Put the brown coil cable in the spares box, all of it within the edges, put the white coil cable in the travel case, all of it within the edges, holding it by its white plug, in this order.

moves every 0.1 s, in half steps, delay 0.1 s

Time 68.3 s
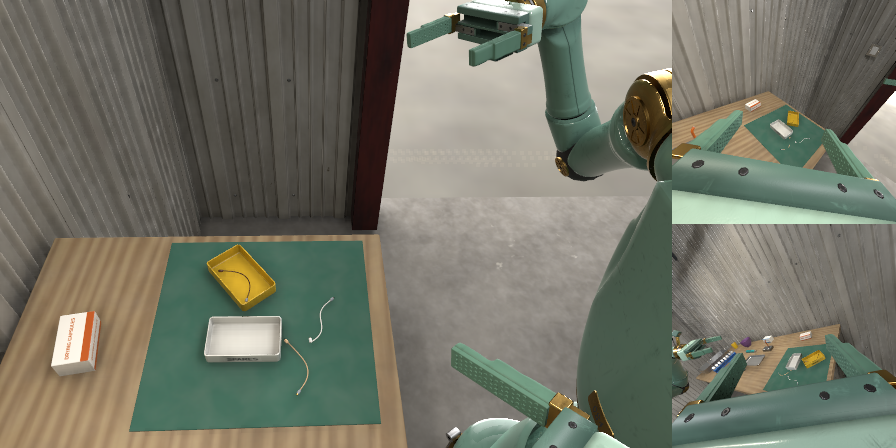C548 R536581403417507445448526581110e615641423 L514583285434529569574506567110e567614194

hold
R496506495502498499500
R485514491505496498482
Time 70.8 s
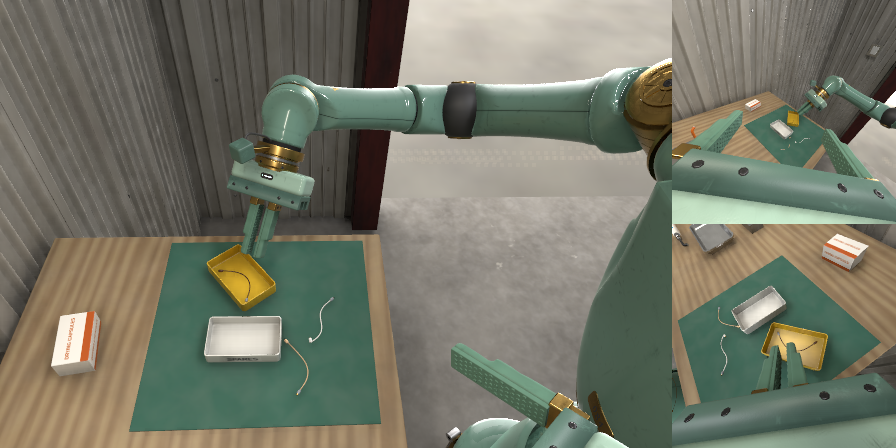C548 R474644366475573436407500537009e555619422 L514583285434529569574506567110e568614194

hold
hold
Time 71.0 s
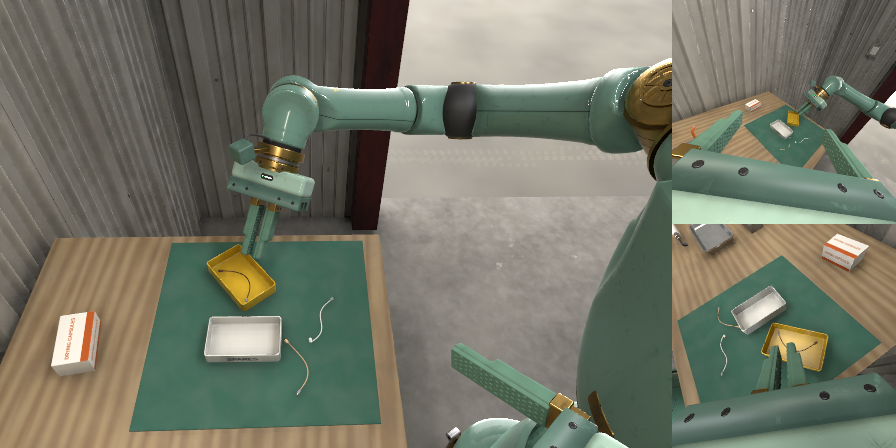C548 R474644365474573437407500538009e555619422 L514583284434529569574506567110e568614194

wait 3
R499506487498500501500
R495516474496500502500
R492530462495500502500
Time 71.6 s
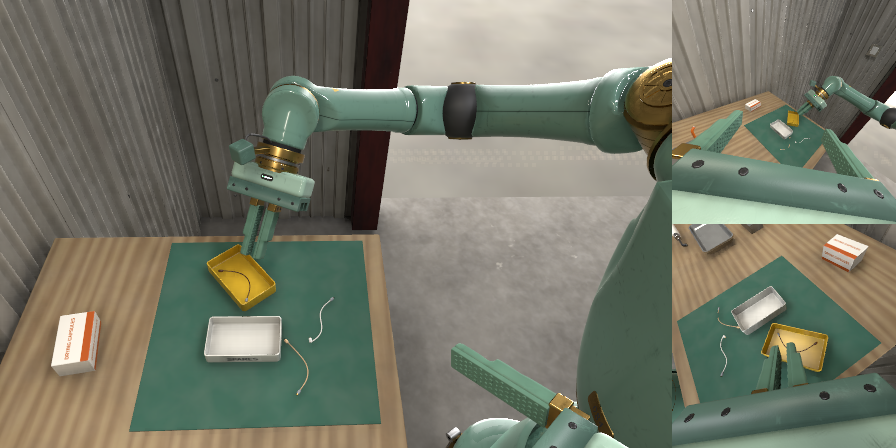C548 R474645365474573436407500538009e555619422 L514583285434529569574506567110e568614194

R491536460493500503500
R493536468
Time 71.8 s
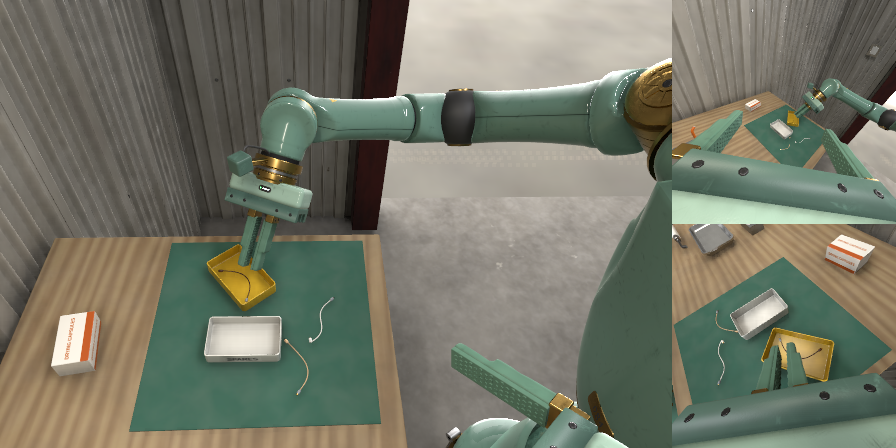C548 R473648361474571435407500537009e555622420 L514583284434529569574506567110e568614194

R496530480
R499522492
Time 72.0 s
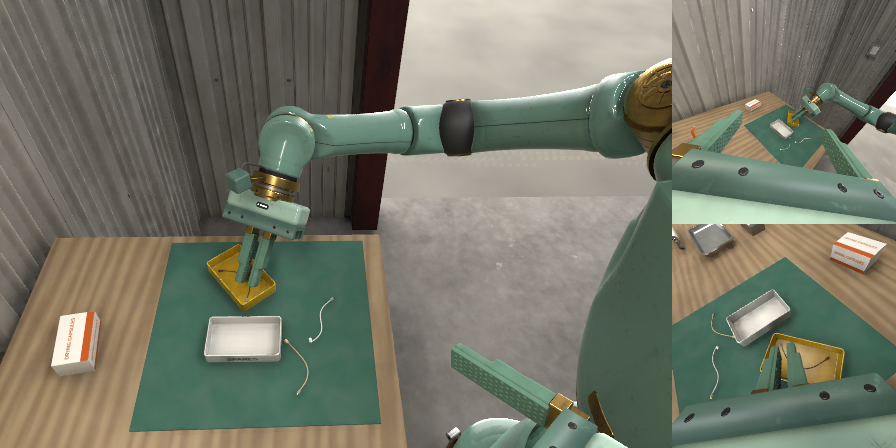C548 R472652357473570433407500537009e554624417 L514583284434529569574506567110e568614194

R501514497
hold
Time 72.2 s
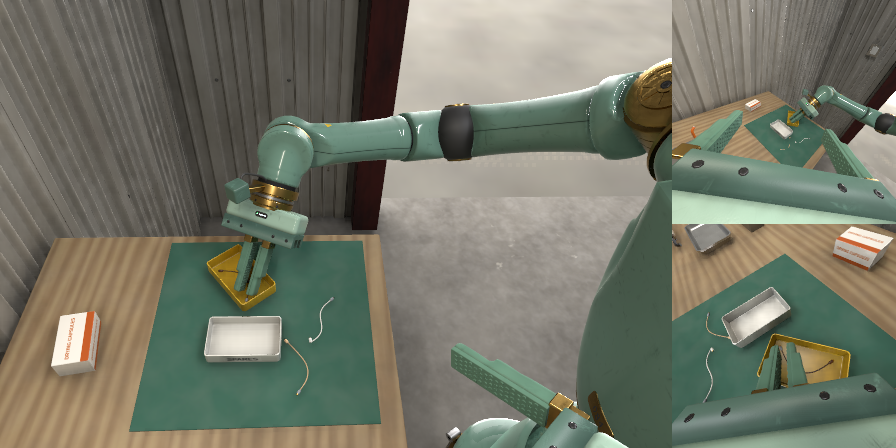C548 R472654356473570433407500537009e554625416 L514583284434529569574506567110e567614194

hold
R500502500
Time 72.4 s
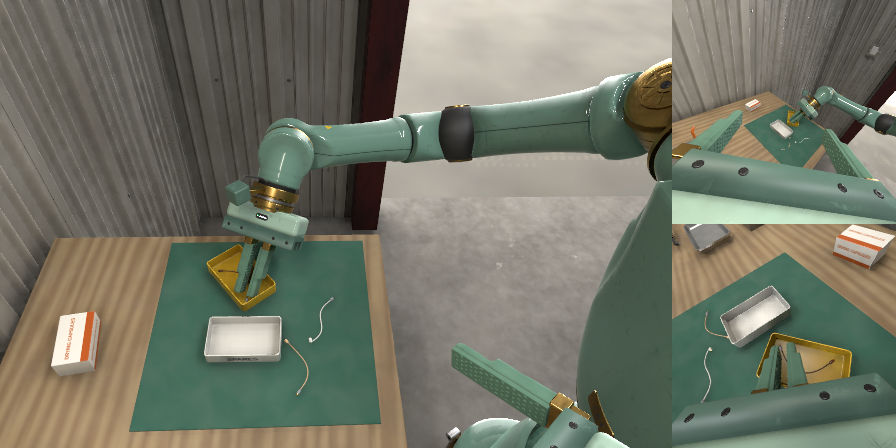C548 R472655356473569433407500537009e555625416 L514583284434529569574506567110e568614194

hold
R500502500500500500490
hold
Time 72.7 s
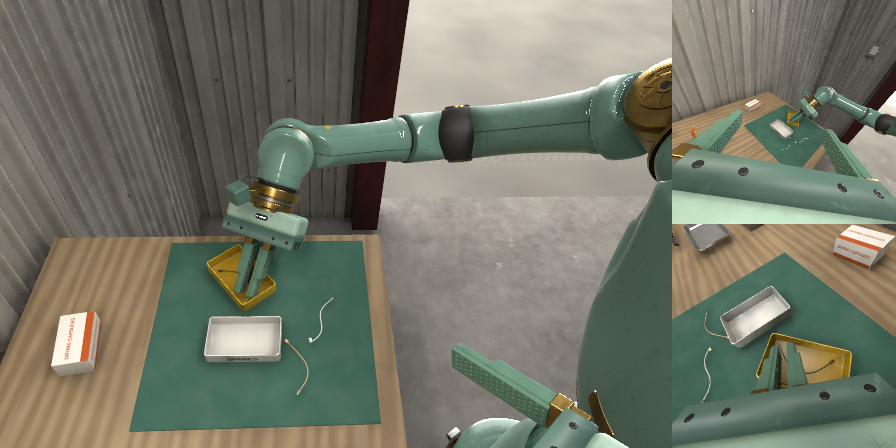C548 R472655356473569433407500538009e554626416 L514583284434529569574506567110e568614194

hold
hold
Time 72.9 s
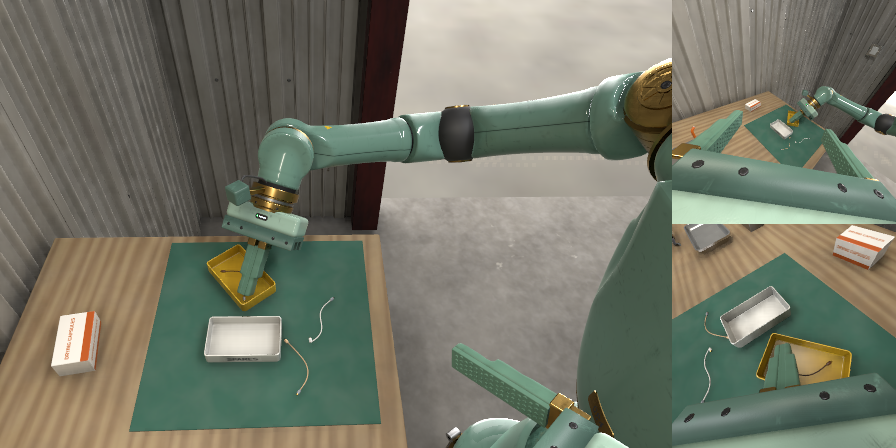C548 R472655356473569433407500538000e554626416 L514583284434529569574506567110e568614194

hold
R503492501
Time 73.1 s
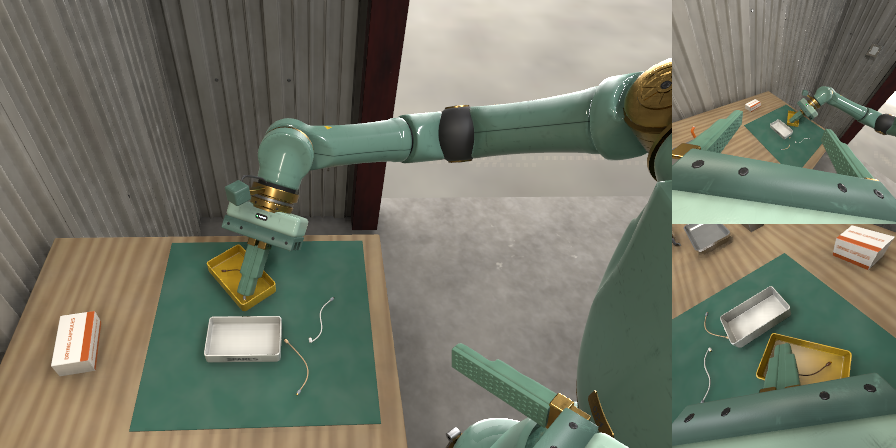C548 R472655356473569433407500538000e554626416 L514583284434529569574506567110e568614194

R503478501
R501452497500502500500
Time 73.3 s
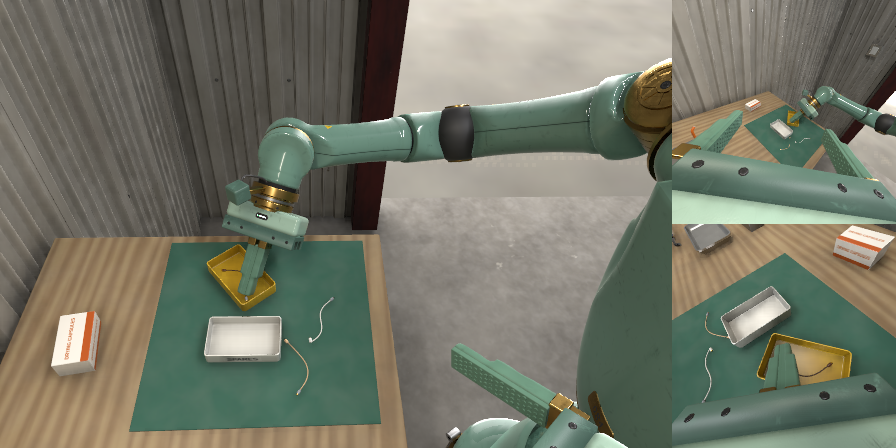C548 R472654356473569433407500538000e555625416 L514583284434529569574506567110e568614194

R500432496502504499500
R500418489502506499500e485474505
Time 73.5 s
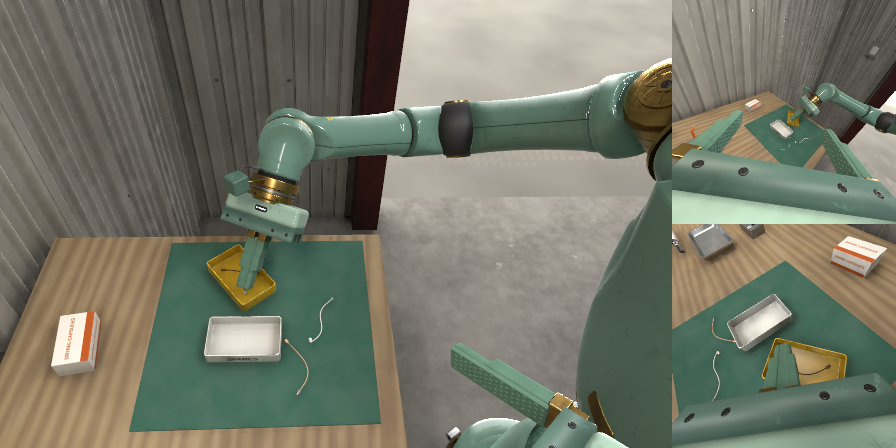C548 R472648356472569433408500539000e554624417 L514583285434529569574506567110e568614194

R501416487502506499500e483474501
R502430486502506499500
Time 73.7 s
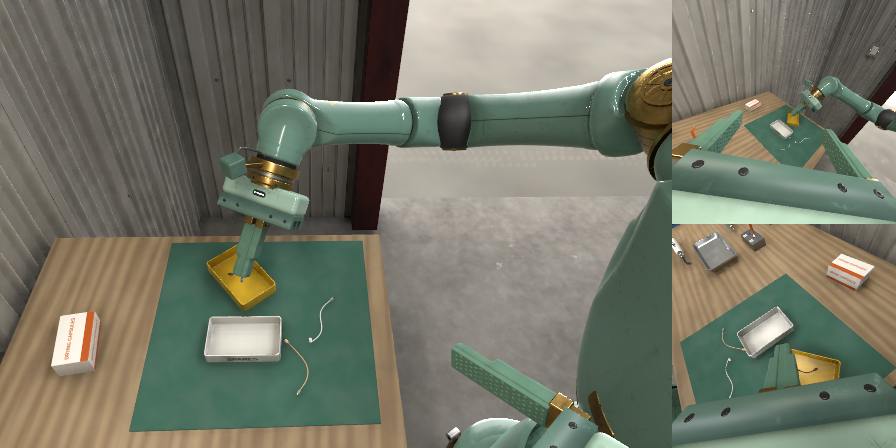C548 R472640354471570435409500541000e552621417 L514583284434529569574506567110e568614194

R503452492502506499500
R501476497
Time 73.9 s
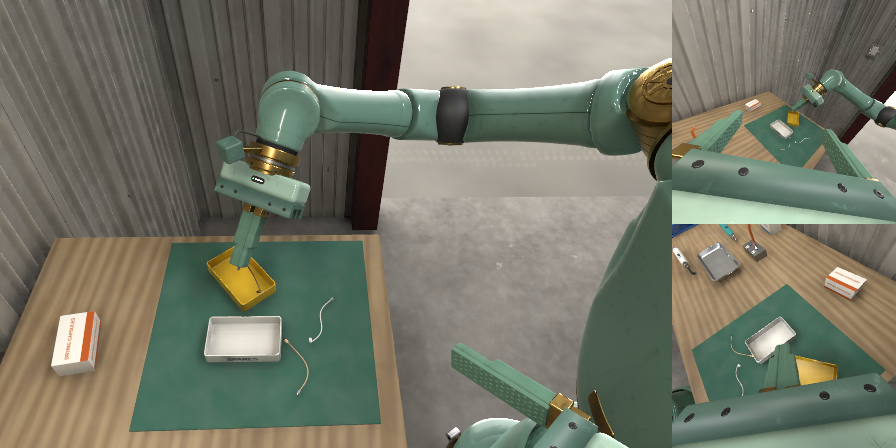C548 R472633353470571436410500543000e551618417 L514583284434529569574506567110e568614194

hold
hold
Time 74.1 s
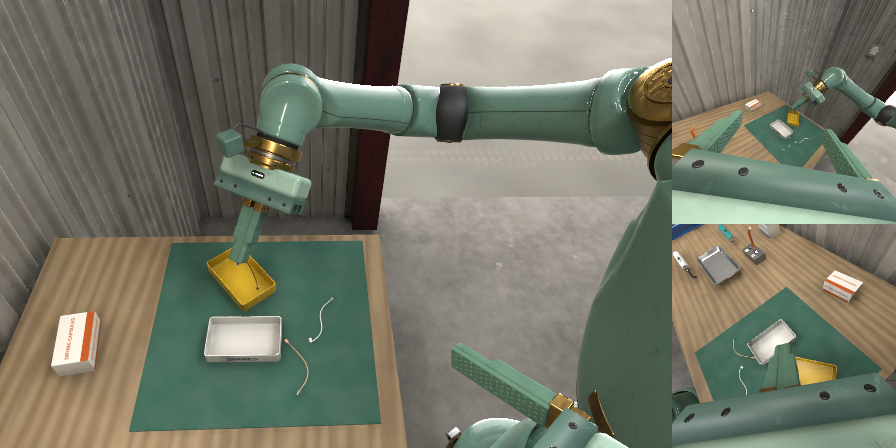C548 R472631353469571437410500544000e550617418 L514583284434529569574506567110e568614194

hold
hold
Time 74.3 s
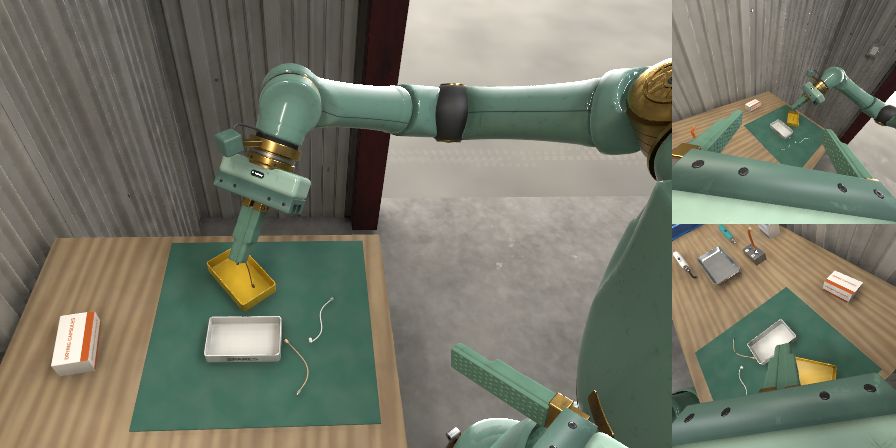C548 R472631353469571436410500544000e550617418 L514583285434529569574506567110e568614194

hold
hold
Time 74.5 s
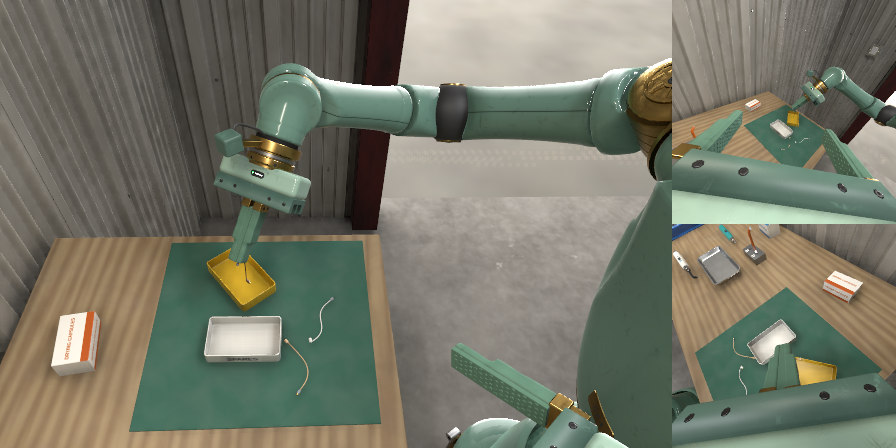C548 R472631353469571436410500544000e550617418 L514583284434529569574506567110e568614194

hold
hold
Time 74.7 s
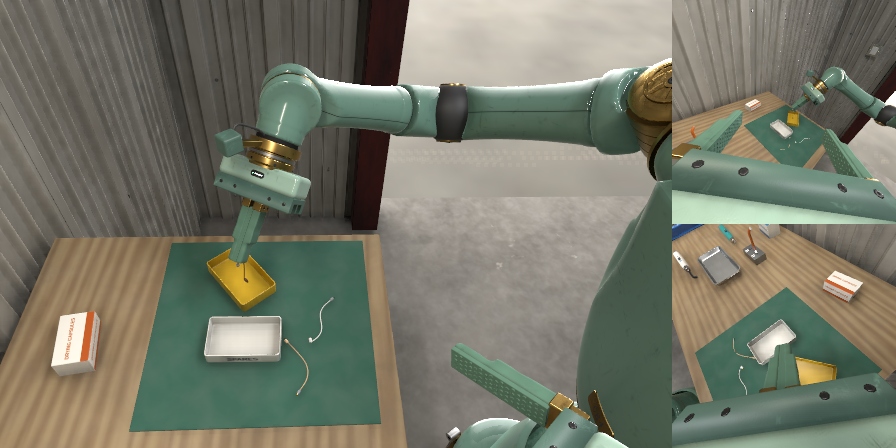C548 R472631353469571436410500543000e550617418 L514583284434529569574506567110e568614194

hold
hold
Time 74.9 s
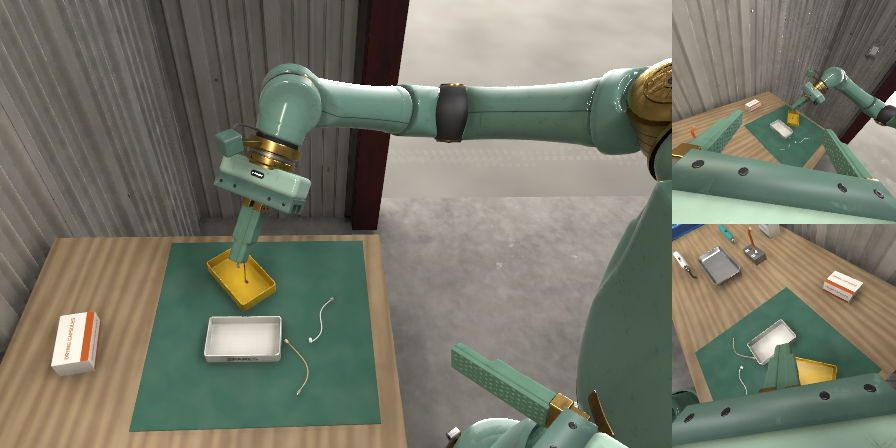C548 R472631353469571436410500543000e550617418 L514583284434529569574506567110e568614194

hold
hold
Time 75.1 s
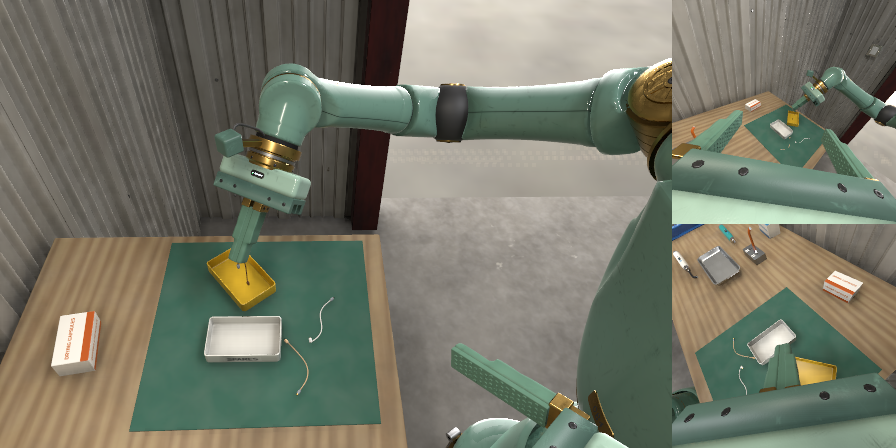C548 R472631353469571436410500543000e550617418 L514583284434529569574506567110e568614194

hold
hold
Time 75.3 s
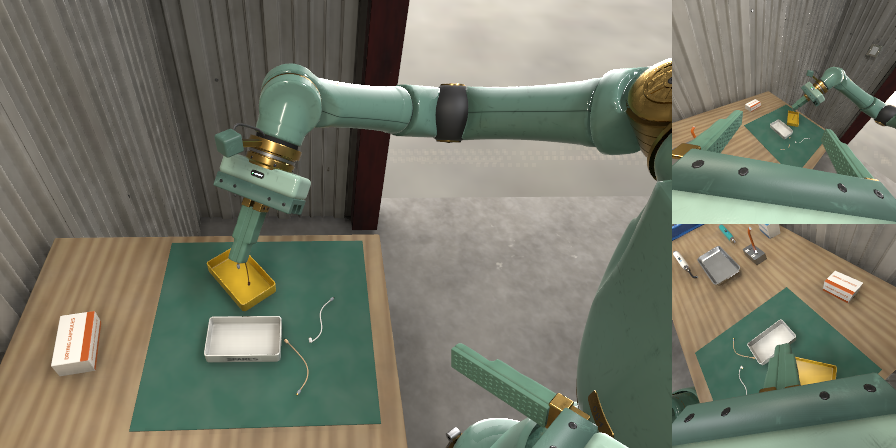C548 R472631353469571436410500543000e550617418 L514583284434529569574506567110e568614194

hold
hold
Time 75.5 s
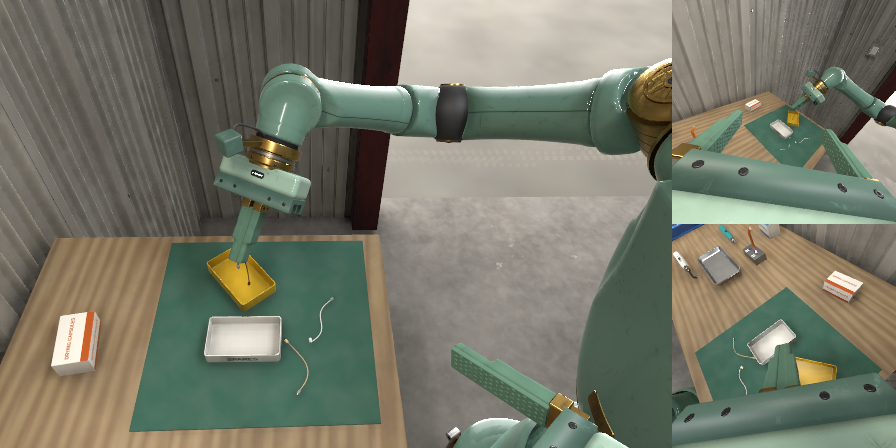C548 R472631353469571436410500543000e550617418 L514583284434529569574506567110e568614194

hold
hold
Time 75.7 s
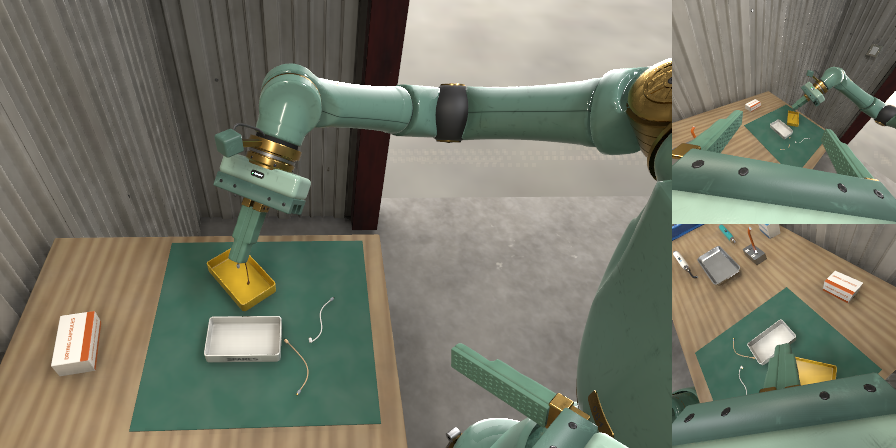C548 R472631353469571436410500543000e550617418 L514583284434529569574506567110e568614194

hold
hold
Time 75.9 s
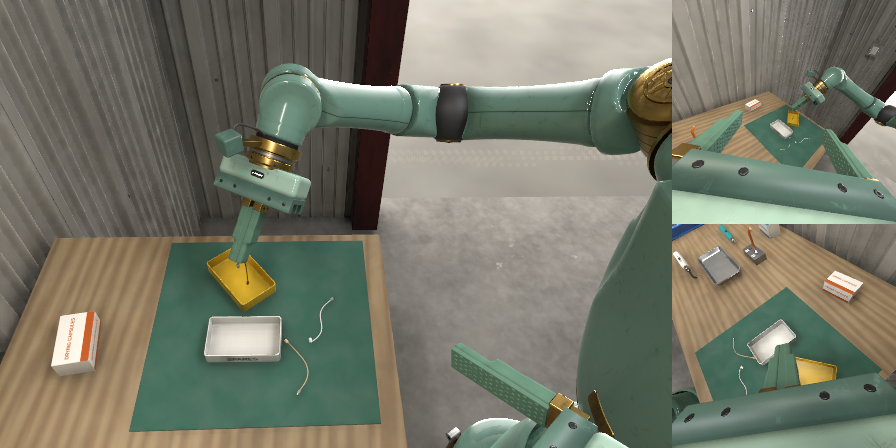C548 R472631353469571436410500543000e550617418 L514583284434529569574506567110e568614194

hold
hold
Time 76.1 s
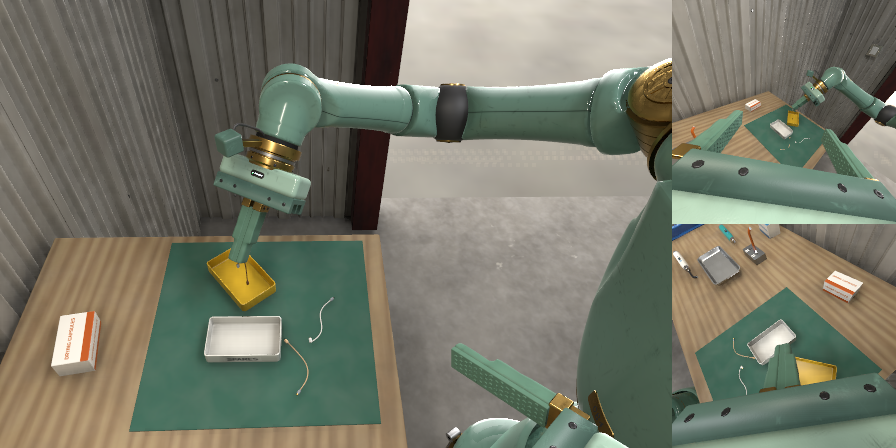C548 R472631353469571436410500543000e550617418 L514583284434529569574506567110e568614194

hold
hold
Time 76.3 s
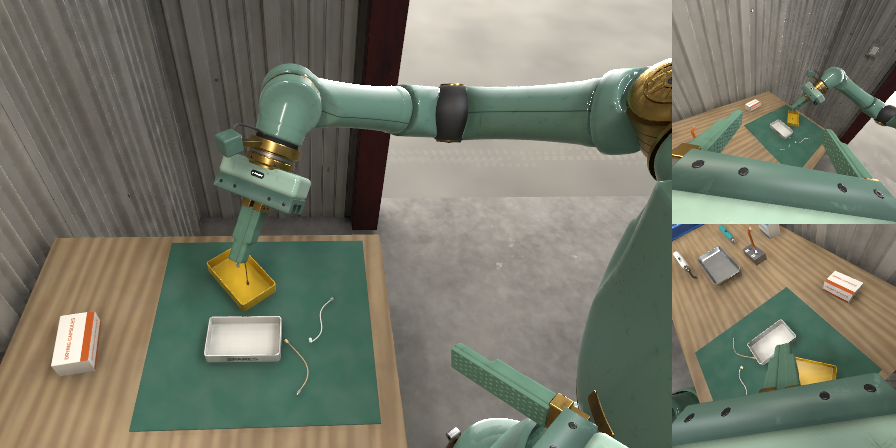C548 R472631353469571436410500543000e550617418 L514583284434529569574506567110e568614194

hold
hold
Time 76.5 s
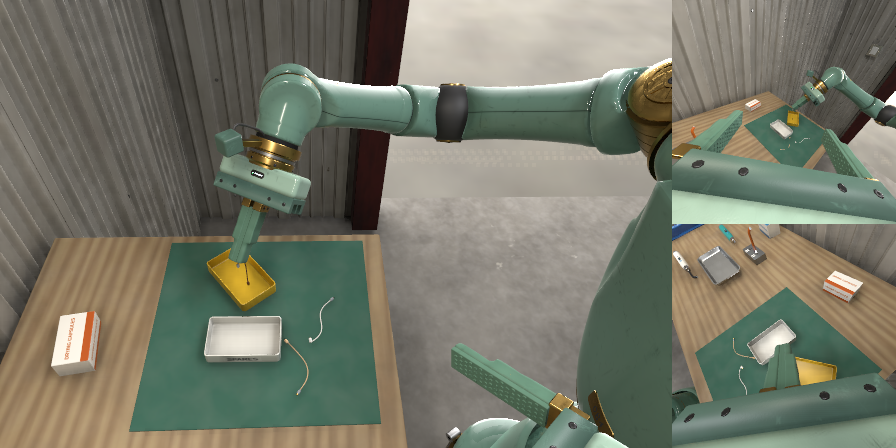C548 R472631353469571436410500543000e550617418 L514583284434529569574506567110e568614194

hold
hold
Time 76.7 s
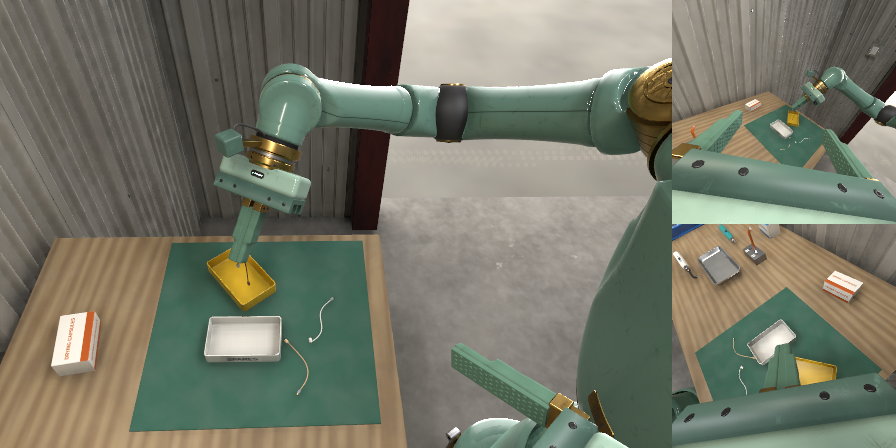C548 R472631353469571436410500543000e550617418 L514583284434529569574506567110e568614194

hold
hold
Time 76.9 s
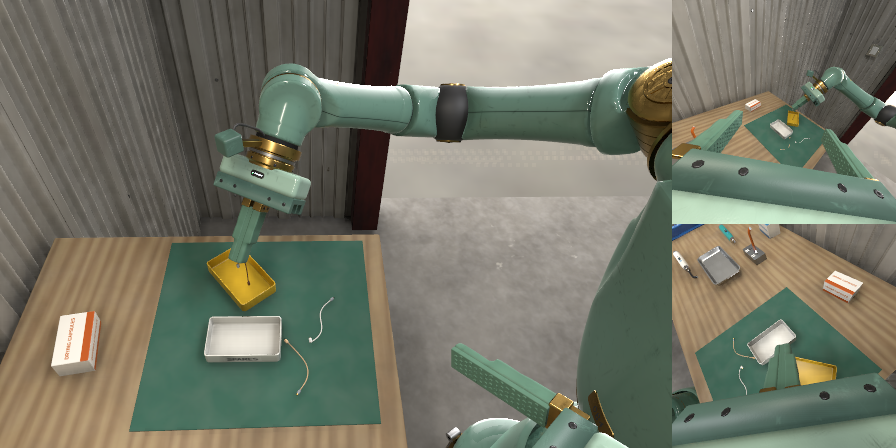C548 R472631353469571436410500543000e550617418 L514583284434529569574506567110e568614194

hold
hold
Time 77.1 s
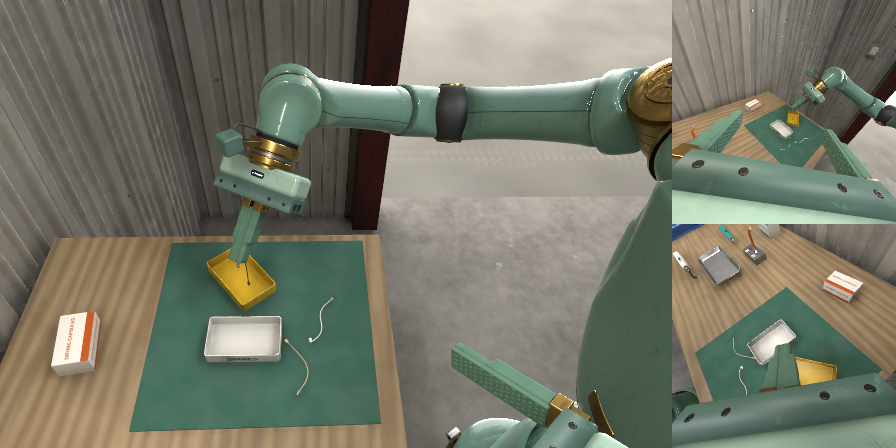C548 R472631353469571436410500543000e550617418 L514583284434529569574506567110e568614194

hold
R500498489
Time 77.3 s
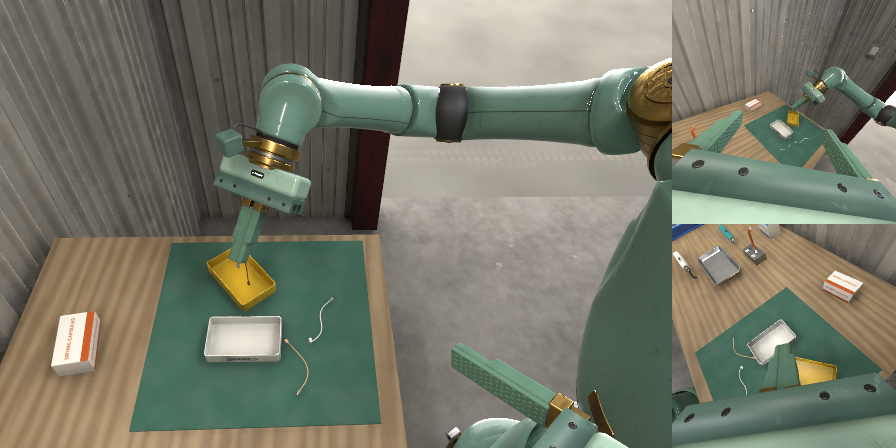C548 R472631353469571436410500543000e550617418 L514583284434529569574506567110e568614194

R499498478500504500500
R496498460502506499500
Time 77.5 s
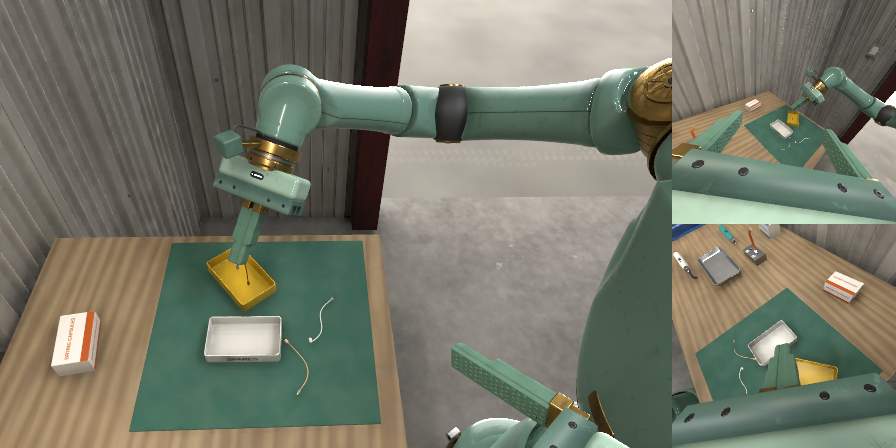C548 R472631352469571436410500544000e550617417 L514583285434529569574506567110e568614194

R494500446504508498500
R493504435504510498500
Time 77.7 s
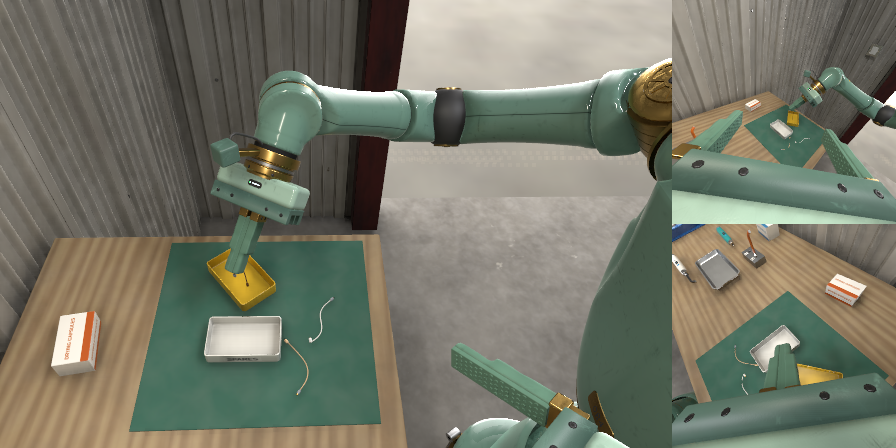C548 R471631347468571438411500546000e548617415 L514583285434529569574506567110e568614194

R492508433502512499500
R494516446502510499500
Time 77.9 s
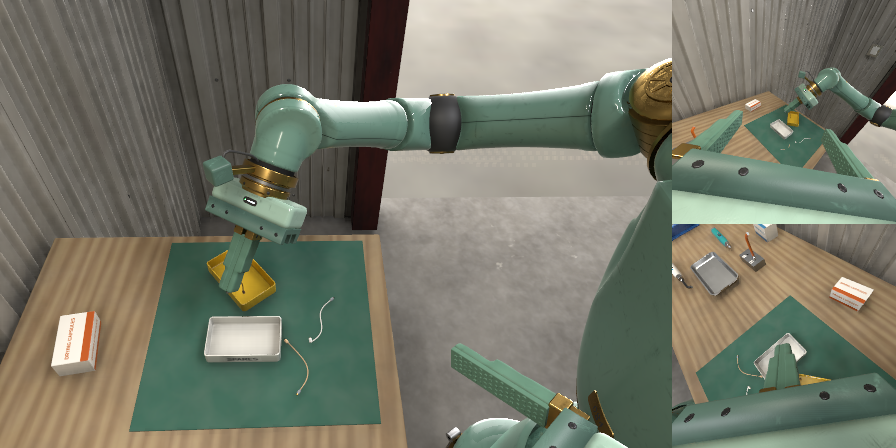C548 R470632340466572440413500549000e546618411 L514583284434529569574506567110e568614194

R498524461502506499500
R503530481500504500500
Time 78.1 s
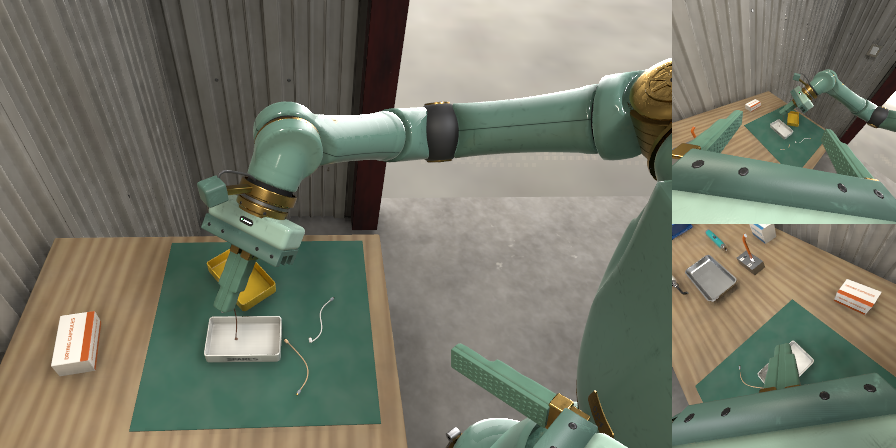C548 R469634335464573442415500552000e544619408 L514583284434529569574506567110e568614194

R507536495
R514540502e521530502
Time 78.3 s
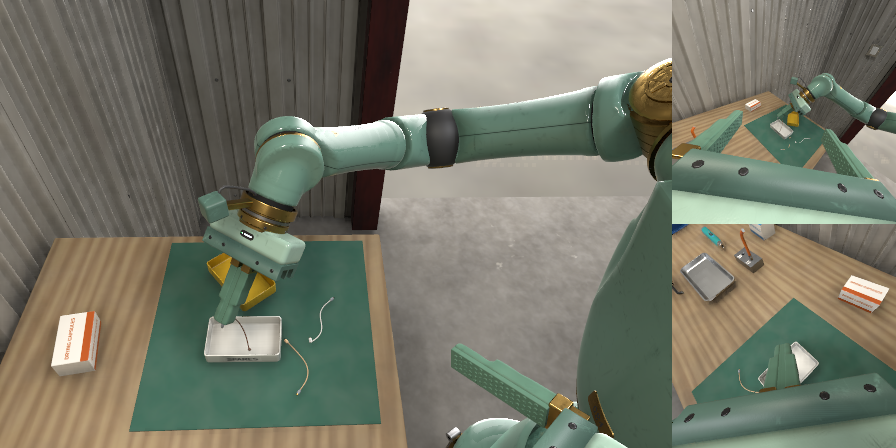C548 R470637333464573442415500553000e544620406 L514583284434529569574506567110e568614194

R521542504
R524544505
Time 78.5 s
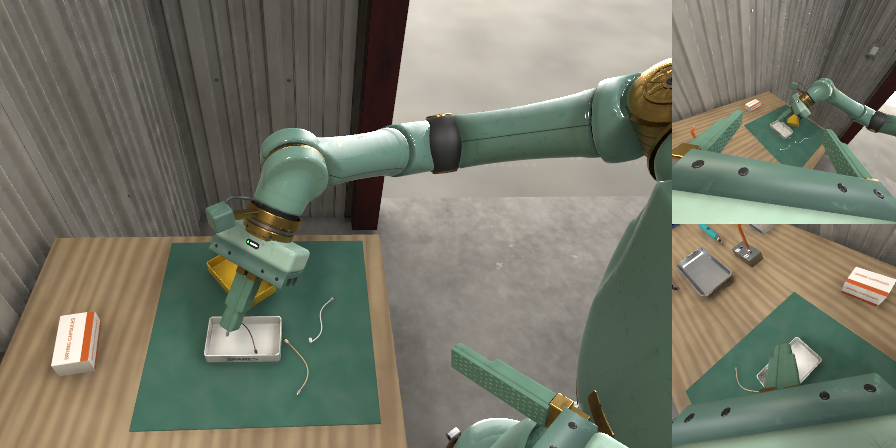C548 R471642334464573442415500553000e546623406 L514583284434529569574506567110e568614194

R524542505
R519538503
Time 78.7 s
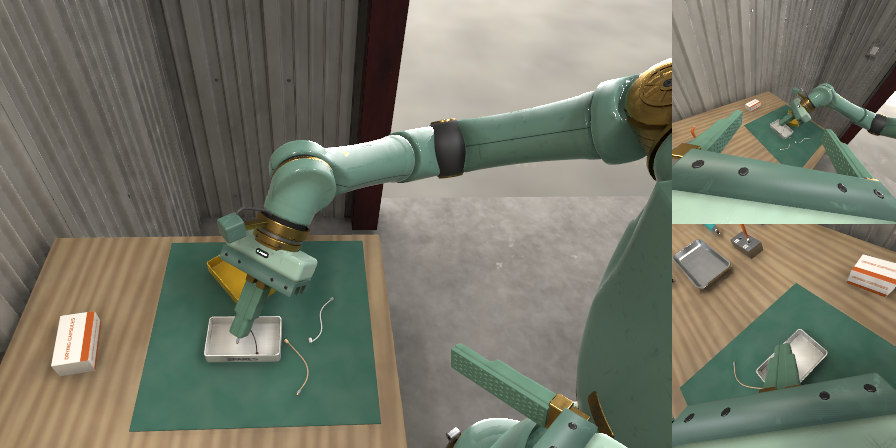C548 R474647334463573442415500553000e549626407 L514583284434529569574506567110e568614194

R513532501
R507522501
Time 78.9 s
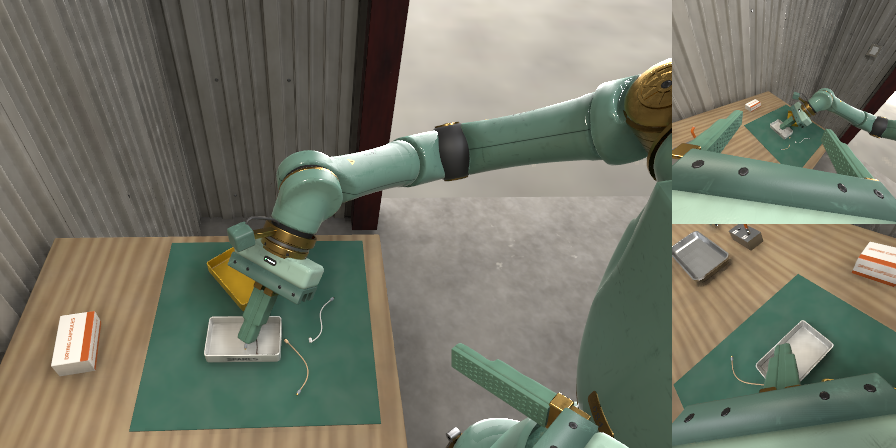C548 R475650334463573442415500553000e551628408 L514583284434529569574506567110e568614194

R503514501500500500510
hold
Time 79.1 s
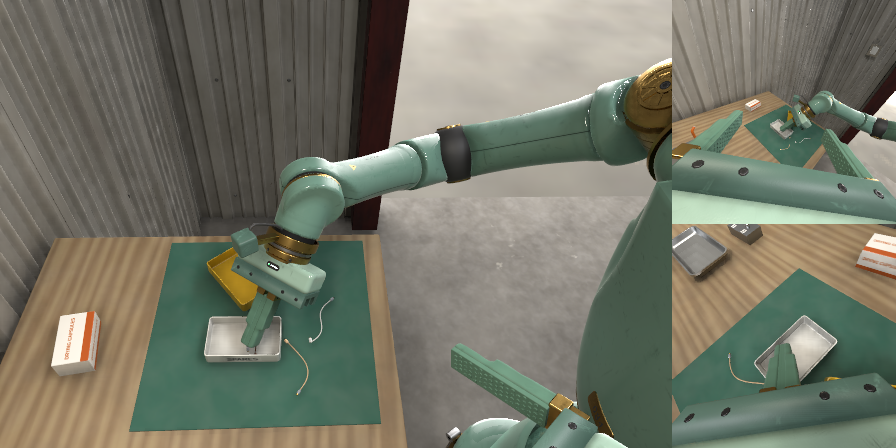C548 R476652334464573442415500553000e552630408 L514583284434529569574506567110e568614194

hold
hold
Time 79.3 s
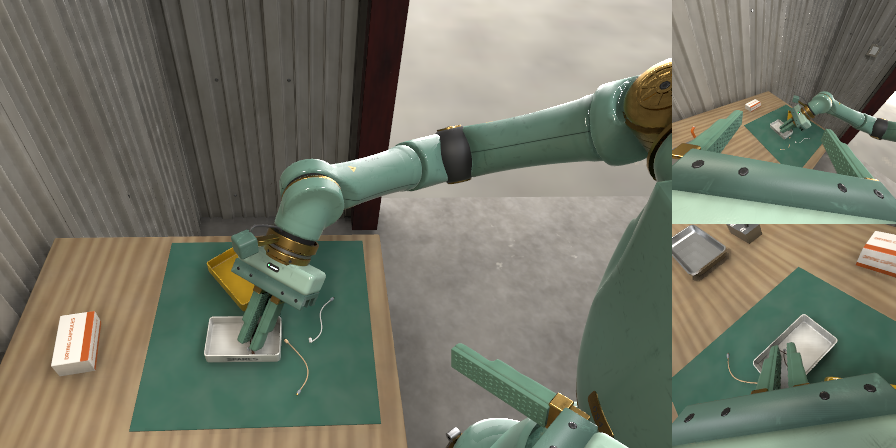C548 R476653334463573442415500553010e552630408 L514583284434529569574506567110e567614194

hold
hold
